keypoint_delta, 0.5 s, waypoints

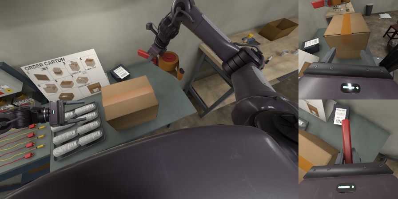R 9 430 524, -36 91 22, 54 0 84, 22. L -333 493 218, 84 42 34, 30 17 -94, 80. Base. Head -17 60. Camera 715, 0 87 49, 100 0 0

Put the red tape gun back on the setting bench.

R498499500515500518492500482 L499501500501499500501499500 B515439552
